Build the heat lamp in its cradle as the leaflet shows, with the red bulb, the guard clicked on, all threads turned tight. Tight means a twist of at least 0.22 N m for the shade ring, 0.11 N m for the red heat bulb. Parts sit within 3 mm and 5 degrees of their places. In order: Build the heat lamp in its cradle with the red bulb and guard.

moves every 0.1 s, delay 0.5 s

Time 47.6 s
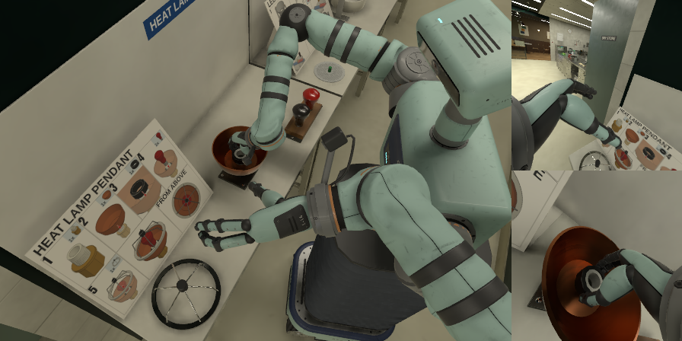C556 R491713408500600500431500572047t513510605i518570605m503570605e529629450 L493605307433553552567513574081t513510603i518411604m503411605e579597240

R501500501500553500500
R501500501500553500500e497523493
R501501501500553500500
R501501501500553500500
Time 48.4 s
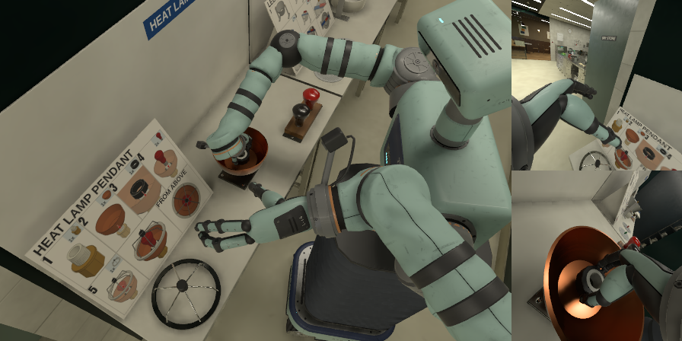C556 R490714409500600500561500579047t512510605i518570605m503570605e523642437 L493605307433553552567513574081t513510603i518411604m503411605e578597240

R501501501499553500500
R501501502499554500500
R501500502499554500500e531541528
R501500502499553500500
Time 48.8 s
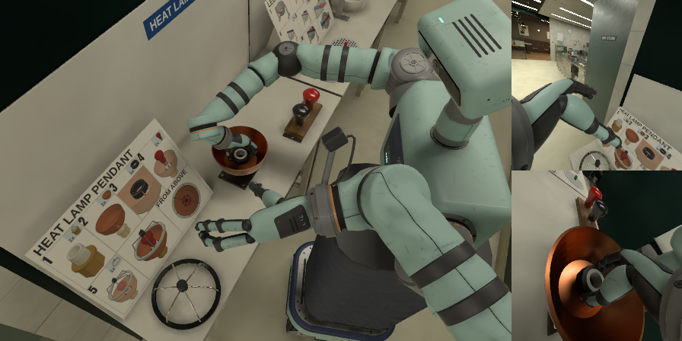C556 R490714409500600500599500511047t513510605i518571605m503570605e525653443 L493605307433553552567513573081t513510603i518411604m503411605e578597240

R501501501500553500500
R502501501500554500500e539543513
R502500501499554500500
R501500501499554500500
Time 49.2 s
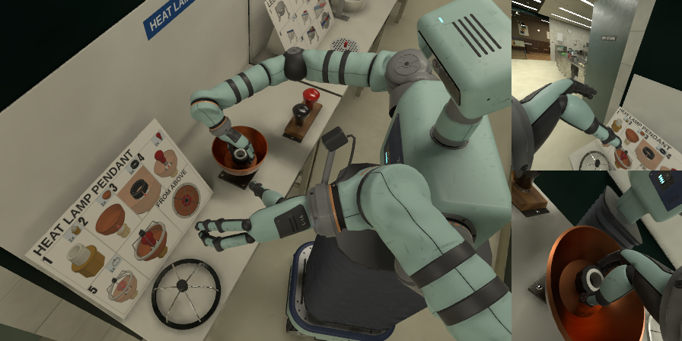C556 R490714409500600500577500436047t513510605i518570605m503570605e536668455 L493605307433553552567513573081t513510603i518411604m503411605e578597240

R501500501499554500500
R502500501500554501500
R502500501500550501500t501517497i499488499m500494499e523519496
R501500501499532501500t500506500i500496500m500498500
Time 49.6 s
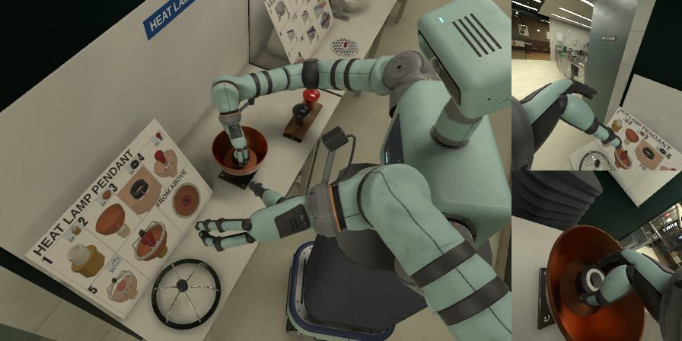C556 R491714409500600501508501400047t513510605i518570605m503570605e552686462 L493605307433553552567513573081t513510603i518411604m503411605e578597240

R501500501499514501500t500499500i500501500m500501500
Rt500499500
Rt501499500i500502500m500502500
Rt501498500i500502500m500502500
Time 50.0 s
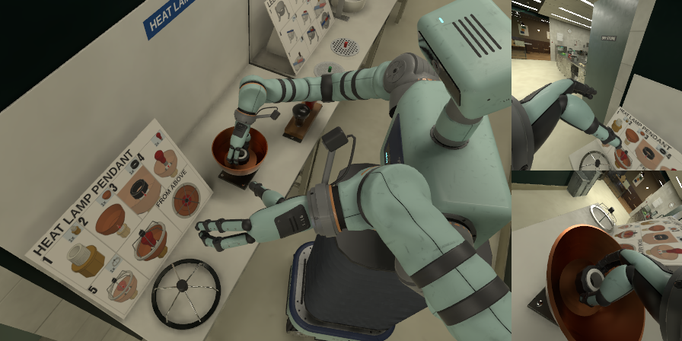C556 R491714409500600501434501425047t513510605i518570605m503570605e564697461 L493605307433553552567513573081t513510603i518411604m503411605e578597240

Rt500493500i500505500m500505500
Rt500494500
R501498500500499500500t500496500i500502500m501502500
R501498500500482500500t500499500i499499500
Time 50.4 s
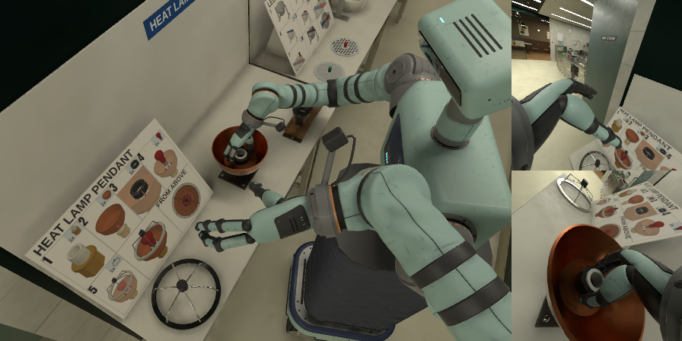C556 R491714409500600500419499441051t513508605i518572605m503572605e566698460 L493605307433553552567513573081t513510603i518411604m503411605e578596240

R501499500501460500500
R501499500500449500500t500501500
R500498501499447500500
R500498500499447500500
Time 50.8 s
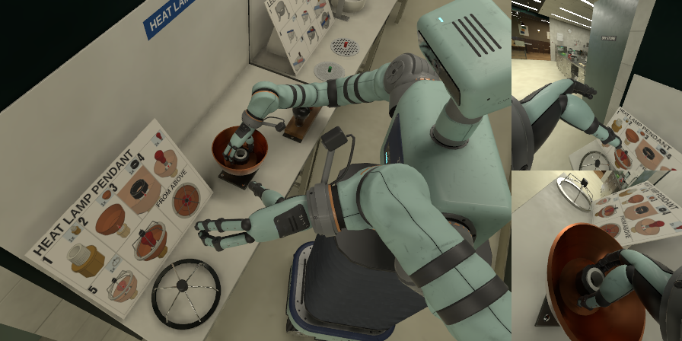C556 R491714409500600500420499441061t513503605i518577605m503576605e566698460 L493605307433553552567513573081t513510603i518411604m503411605e578597240

R500497500500447500500e462465493
R500497500500447500500
R501497499500447500500
R501497500500447500500
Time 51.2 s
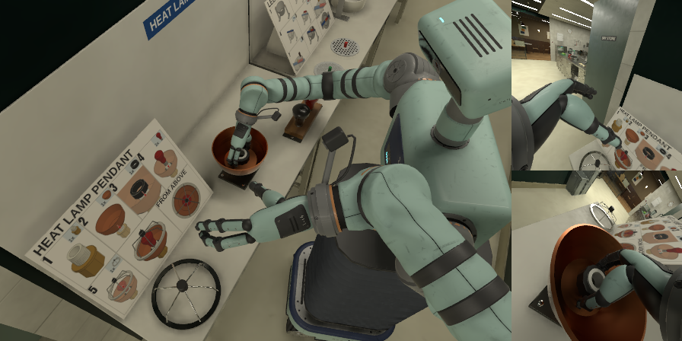C556 R491715409500600500466500406061t513503605i517576605m504576605e557688464 L493605307433553552567513574081t513510603i518411604m503411605e578596240

R501497500500447500500
R500497500501447500500
R500498500501447500500
R501498500501447501500
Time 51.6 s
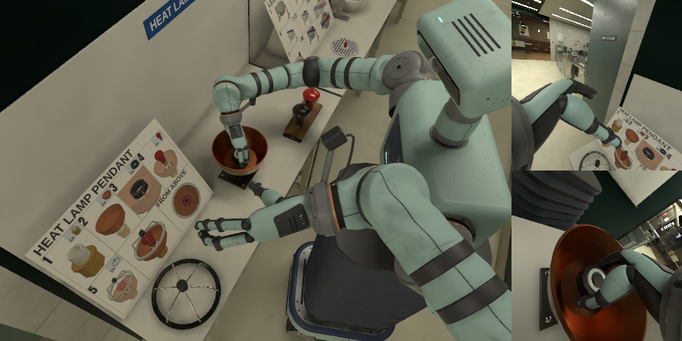C556 R491715409500600500545500411060t513503605i517576605m504576605e540672459 L493605307433553552566513574081t513510603i518411604m503411605e579597240

R501497500501447501500
R501498500501446500500e490477478
R501498500501446500500
R501499501501446501500
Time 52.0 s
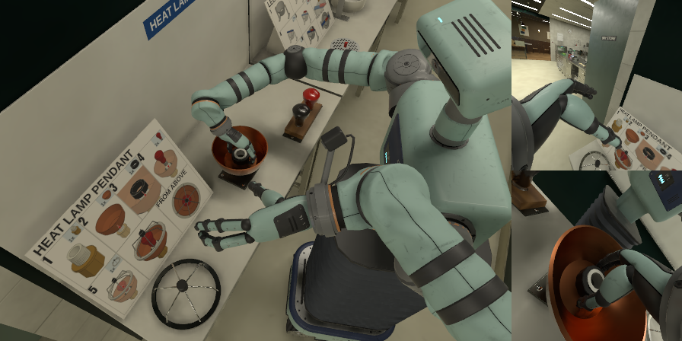C556 R490714409500600499596500471060t513503605i517576605m504576605e527655447 L493605307433553552566513574081t513510603i518411604m503411605e579597240

R501499501501447501500
R502498500500447500500
R502498500500447500500e503483507
R501498501500448500500
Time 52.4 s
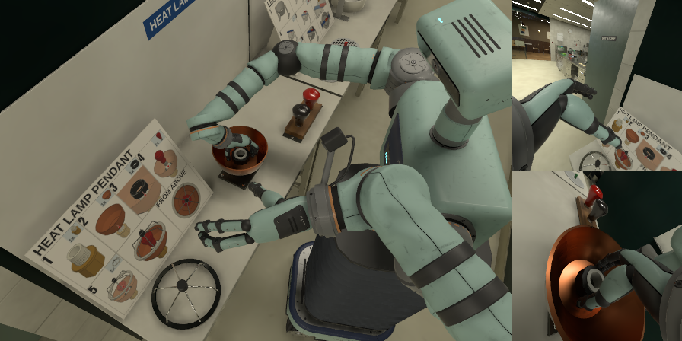C556 R490714409500600499587500549060t513503605i517576605m504576605e523644438 L493605306433553552567513574081t513510603i518411604m503411605e579597240

R501498501500448500500
R501499501500448500500
R501499500500448501500t500501500i500498500m500498500e513491528
R501498500499448500500t500504500i500495500m500495500
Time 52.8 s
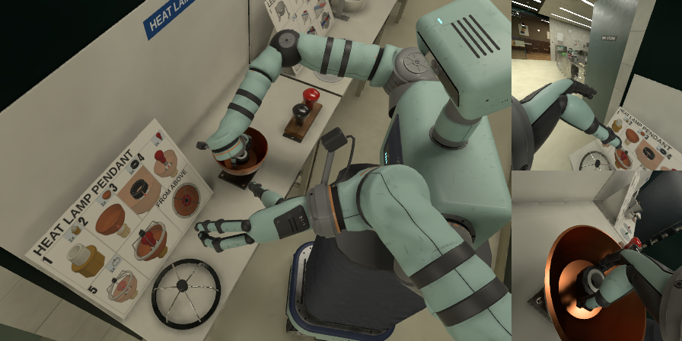C556 R490714409500600500524500597060t513503605i517576605m504576605e523635439 L493605306433553552567513574081t513510603i518411604m503411605e579597240

R501498501499450500500i500495500
R501499502499466501500t500504500i500495500m500495500
R501499501499487500500t500499500i500495500m500495500
Ri501500500m500495500
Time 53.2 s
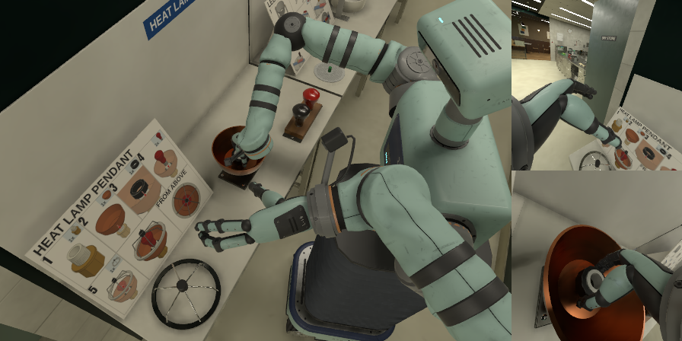C556 R490714409500600500446500584060t513503605i517576605m504576605e527629447 L493605306433553552567513573081t513510603i518411604m503411605e578597240

Rt500503500i500498500m499500500
Rt500513500i500493500m500498500
R502499500500502501500t501521498i500487499m500495499
R501499501500518501500t501523497i500486498m500492498
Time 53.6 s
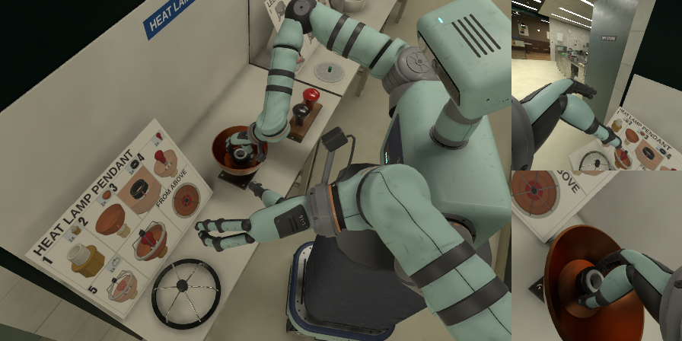C556 R490714409500600500407500538052t513506605i517571605m504571605e533627457 L493605307433553552567513573081t513510603i518411604m503411605e578597240

R500499502500539500500i500485497m500491498
R500499501500550499500t502522496i499484497
R500499501500553500500i499485498
R501499501500553500500t502524496i499486498
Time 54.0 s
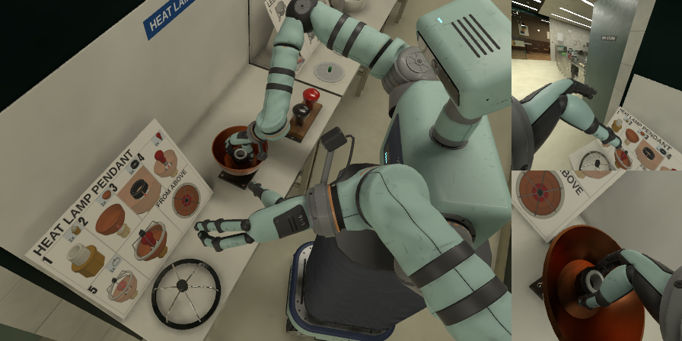C556 R490714409500600500408500538049t513507605i518569605m503569605e533627457 L493605307433553552567513573081t513510603i518411604m503411605e578597240

R502498501501553500500
R502498501501553500500
R501499501500553500500
R501499501500552500500e497522493
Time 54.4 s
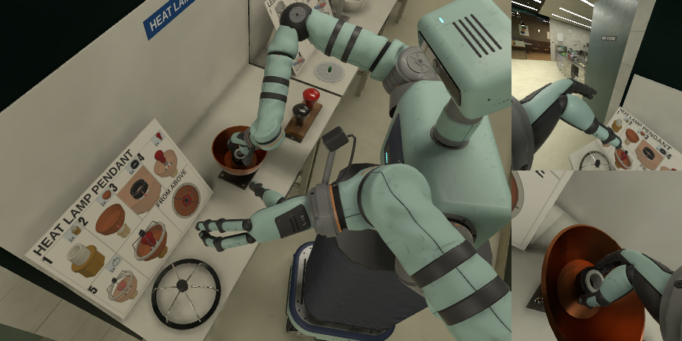C556 R490714409500600499444501583048t512508605i518568605m503568605e526630446 L493605306433553552567513574081t513510603i518411604m503411605e578597240

R502499501500552500500
R502499501500552500500
R501499500500552500500
R501499500500552501500
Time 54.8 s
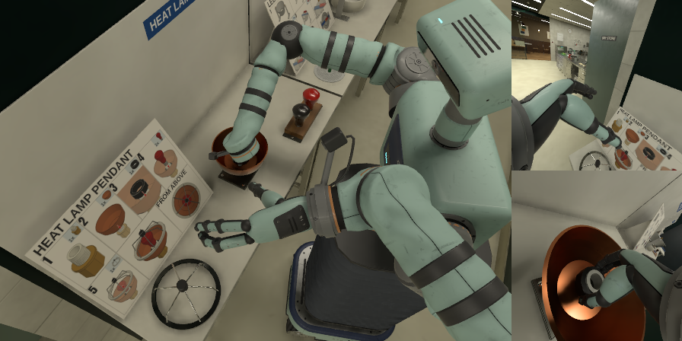C556 R490714409500600500522500598048t512508604i518568605m503568605e523637438 L493605306433553552567513574081t513510603i518411604m503411605e579597240

R502499500500552501500t503522497i499485498m501492499e510528520
R502499501500552500500
R502499501500552500500
R501499500500552500500
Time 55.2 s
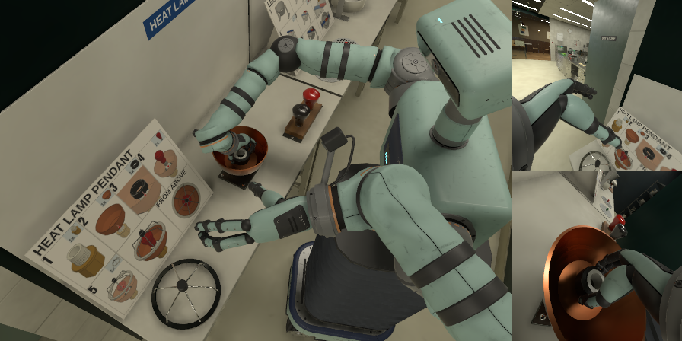C556 R491714409500600500586500552047t512508604i518568605m503568605e523646439 L493605307433553552567513574081t513510603i518411604m503411605e579597240

R501499500499553500500e529538528
R502499500499553501500
R502499501500553501500
R501499500500552500500e537539516
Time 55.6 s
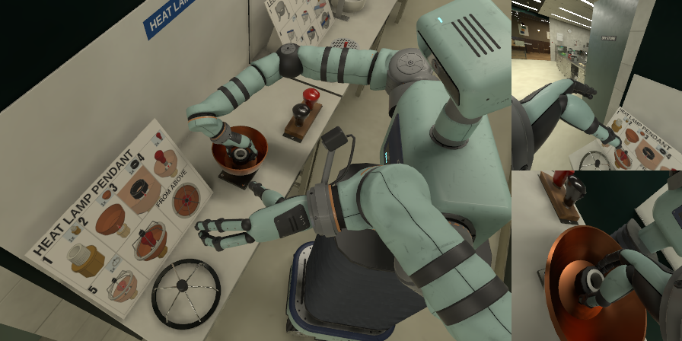C556 R491714409500600500597500475048t513508604i518568605m503568605e529658449 L493605307433553552567513573081t513510603i518411604m503411605e579597240

R501499500500552500500
R501499500500553501500
R501499500500553501500e534533499
R501499500500552501500
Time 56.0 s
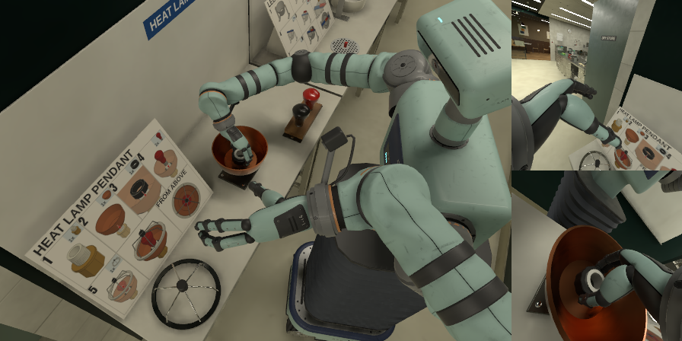C556 R491714409500600500549500413048t513508605i518568605m503568605e543675461 L493605307433553552567513573081t513510603i518411604m503411605e579597240

R501499500500551501500t503519497i499487498m500493498
R501499499500536501500t501508500i499494500m500497500
R501499499500516501500t499499500i499500500m500500501
R501498499501504501500t499499500i500501500m500501500
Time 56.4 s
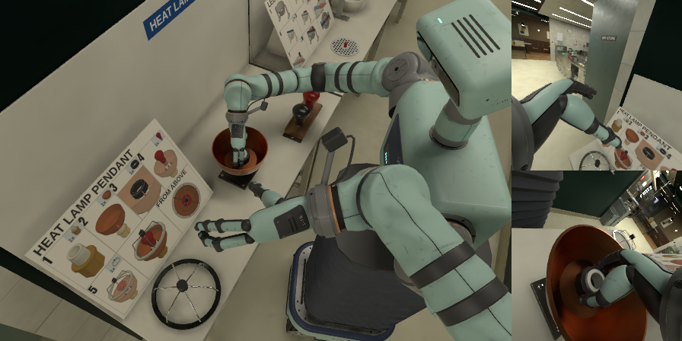C556 R491714409501600500471501404048t513508605i518569605m503569605e559690463 L493605307433553552567513573081t513510603i518411604m503411605e578597240

Rt500498500i500501500m500502500
R501499500t500498500i500502500m500502500
Rt500496500i500504500m500505500
Ri500505500
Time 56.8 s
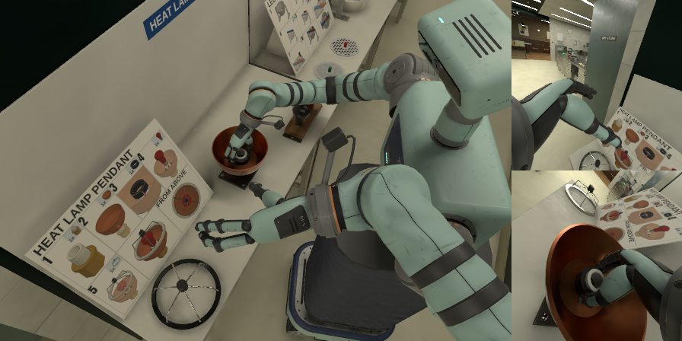C556 R491715409501600499420500440049t513508605i518569605m503569605e565697461 L493605307433553552567513573081t513510603i518411604m503411605e578597240

hold
Rt500499500
R500498499
hold
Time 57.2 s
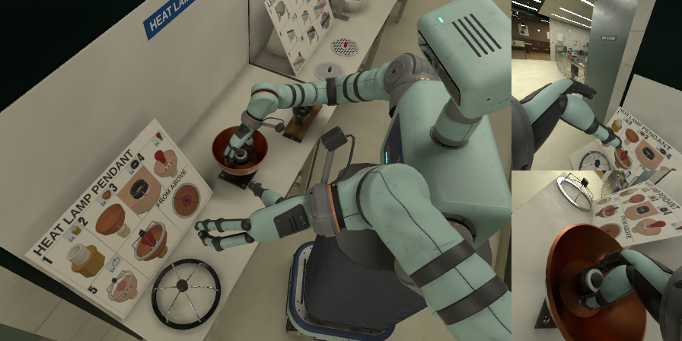C556 R491715409500600500419500441055t513505605i518572605m503572606e565697461 L493605307433553552567513573081t513510603i518411604m503411605e578597240

Rt500501500
hold
hold
R502499500500478500500
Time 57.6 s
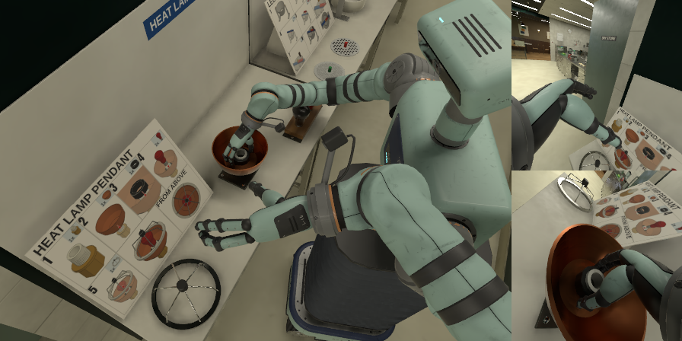C556 R490714408500600500420500441061t512502605i518576605m503575606e565697461 L493605307433553552567513573081t513510603i518411604m503411605e578597240

R501499500500455500500
R500498501500448500500
R500498501499447500500e470472502
R501498501499446500500
R501497500499446500500
R501497500500447500500
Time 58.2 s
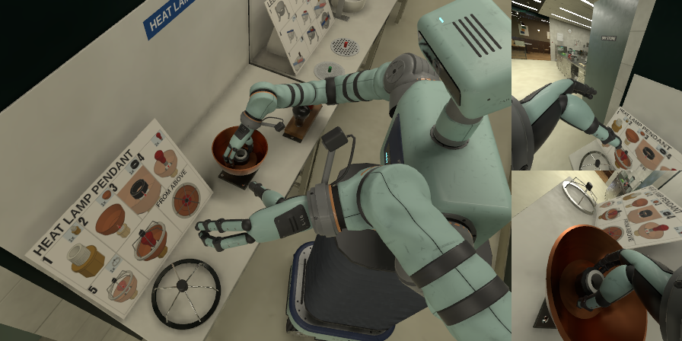C556 R491715408500600501435501424060t512503605i518576605m503575606e562693463 L493605307433553552567513574081t513510603i518411604m503411605e578597240

R501497500500447500500
R500497500500447500500
R500497500501447500500
R501498500501447500500
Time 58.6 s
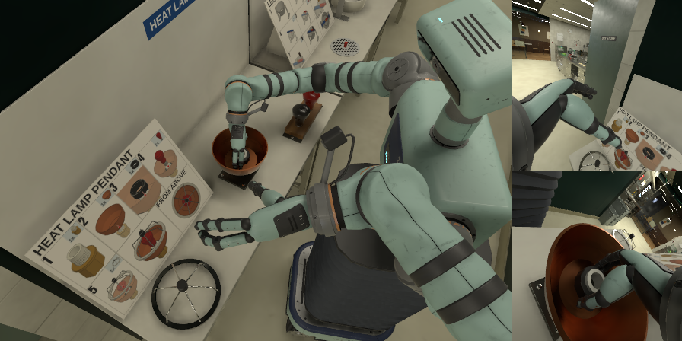C556 R490715408500600500510500401060t512503605i518576605m503575606e547679462 L493605307433553552567513574081t513510603i518411604m503411605e579597240

R501498500501447500500
R501497500501447500500e482473469
R501497501501446501500
R501498501501446501500
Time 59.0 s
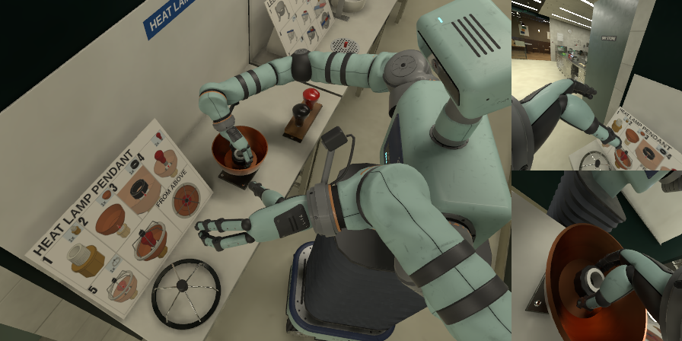C556 R490715408500600499579500439060t512503605i518576605m503575606e532662452 L493605307433553552566513574081t513510603i518411604m503411605e579597240

R501499501501447500500
R502499501501447500500
R502498501500447500500
R501498500500447500500e502483504
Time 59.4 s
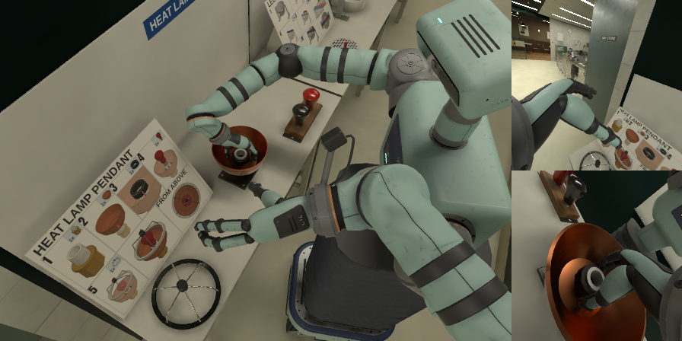C556 R490714408500600499599500514060t512503605i518576605m503575606e524649440 L493605306433553552566513574081t513510603i518411604m503411605e579597240

R501499500500447500500
R501498501500448501500
R502499501500448501500
R501499501500448500500
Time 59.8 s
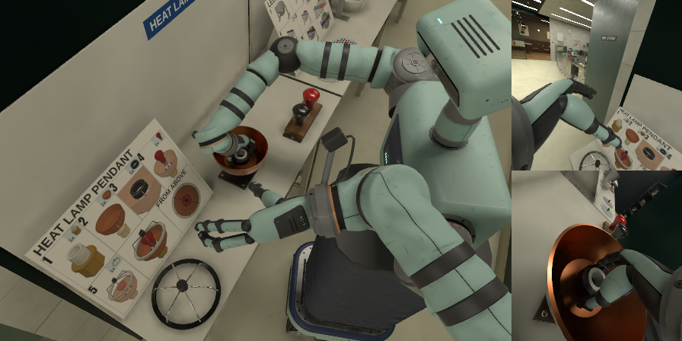C556 R490715408500600500557500582060t512503605i518576605m503575606e522639437 L493605306433553552567513574081t513510603i518411604m503411605e579597240

R501498501500448500500t500502500i500498500m500497500e513489527
R501498501499448500500t500504500i500496500m500495500
R501499501499451500500t500504500i500495500
R501498501499470500500t500504500i500495500m500495500
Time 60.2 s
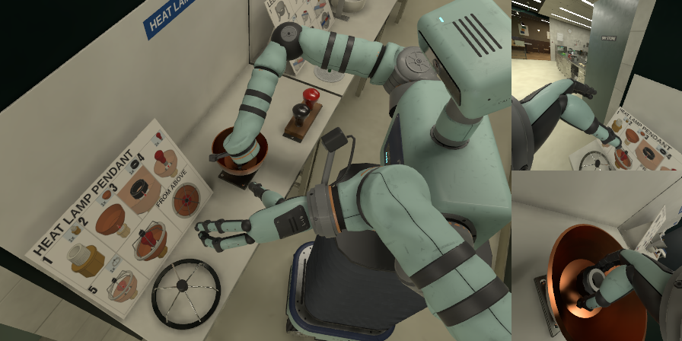C556 R490714408500600500480500598060t512503605i518576605m503575606e525631442 L493605306433553552567513573081t513510603i518411604m503411605e578596240

Rt500499500i500495500m500495500
R500499500500499500500i500495500m501500500
R501499500t500504500i500498500m500499499
Rt500514499i499493499m500496499
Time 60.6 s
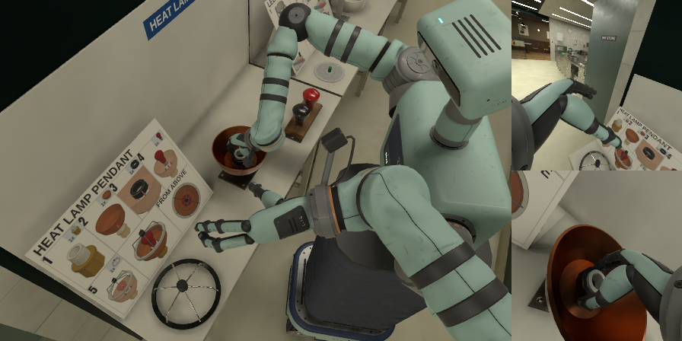C556 R490714408500600500415500553055t513505605i518573605m503572606e531627454 L493605306433553552567513573081t513510603i518411604m503411605e578597240

R501498500499504501500t501522497i499488498m500493498
R501499501499523501500t501522497i499486498m501492499
R500499501500543500500t502523497i500484498m501490499
R500499501501551499500
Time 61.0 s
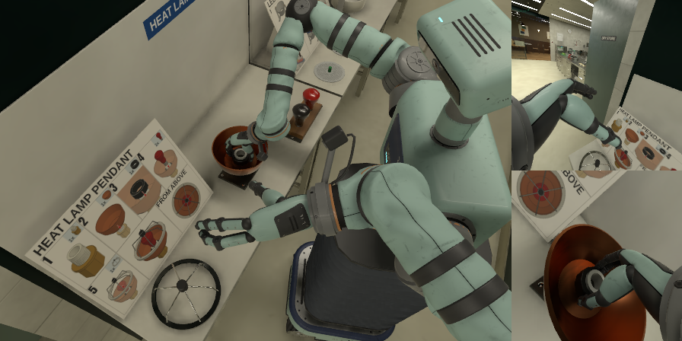C556 R490714408500600500407500537052t513505605i518569605m503570606e533627456 L493605307433553552567513573081t513510603i518411604m503411605e578597240

R501499501501553500500m500491498
R501499501500553500500
R501499501500553500500e491518481
R502499501500553500500
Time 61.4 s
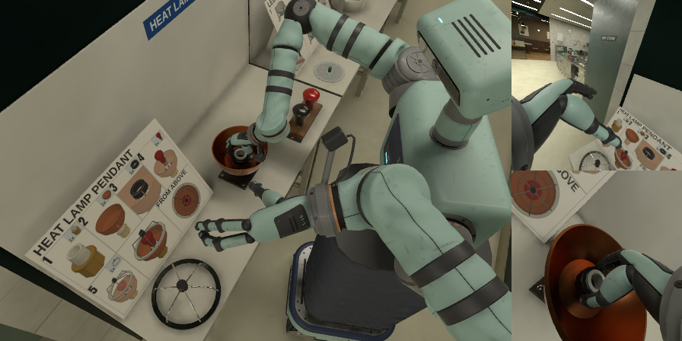C556 R490715409500600499419500558048t512508604i518568605m503569605e529628451 L493605307433553552567513574081t513510603i518411604m503411605e579597240

R502499500500554500500t504523496
R502499500500553500500
R502499500500553500500
R501499500500553500500e502525504
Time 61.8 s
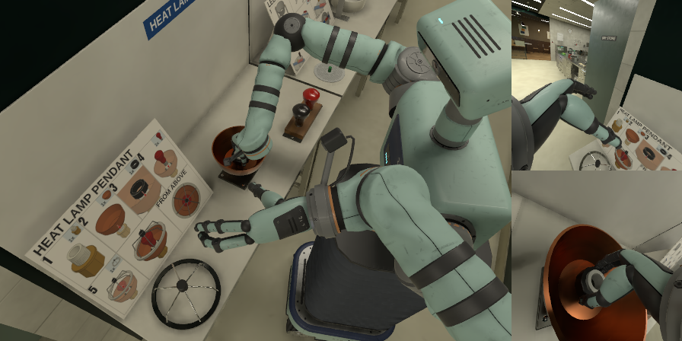C556 R490715409500600499485501599048t511508605i519568605m503568605e524634440 L493605306433553552567513574081t513510603i518411604m503411605e579597240

R501499500500552500500
R502499500500552500500
R502499500500552500500
R501499500500552500500
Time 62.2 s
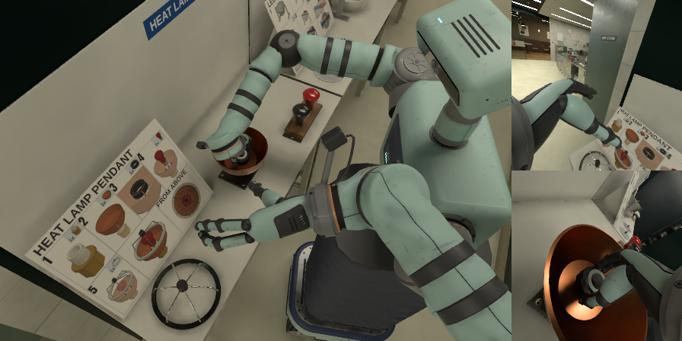C556 R491715409500600500561500579048t513508604i519568605m503569605e522642437 L493605307433553552567513574081t513510603i518411604m503411605e579597240

R501499500500553500500
R502499500500553501500
R502499500500553501500e530539529
R501499499499552500500
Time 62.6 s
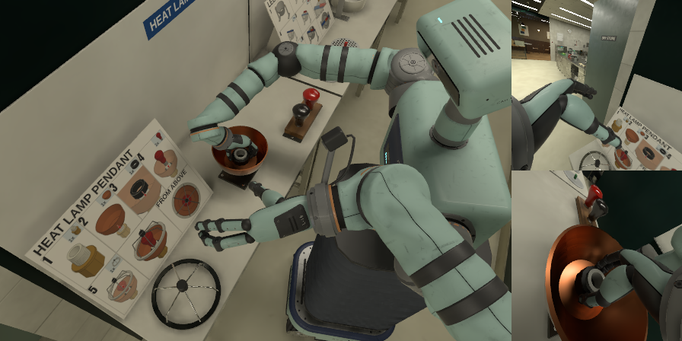C556 R491715409500600500599500510048t514508604i519569605m503569605e525653443 L493605307433553552567513573081t513510603i518411604m503411605e579597240

R501499499499552500500
R501499499500553500500e538539515
R501499499500553500500
R501499499500553500500
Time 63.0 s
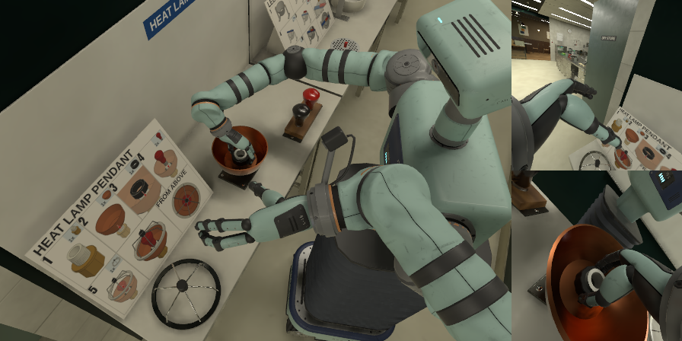C556 R491715409500600501577501436048t514508604i519568605m503568605e536667456 L493605307433553552567513573081t513510603i518411604m503411605e579597240

R501499499500553500500
R500499499500552501500t500523497e528529494
R500499499500549501500t500518498i499489498m500494499
R501498499499532500500t500506500i499496500m500498500
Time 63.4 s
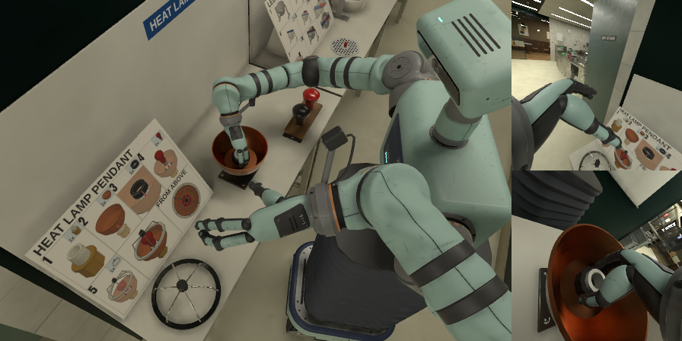C556 R491715408500600501507501400048t514508604i519568605m503568605e552684463 L493605307433553552567513573081t513510603i518411604m503411605e579597240

R501499499500513500500t500499500i500501500m500501500
R501499500501504500500t501499500i500501500m500501500
Rt501499500i500502500m500502500
Rt501498500i500503500m500502500
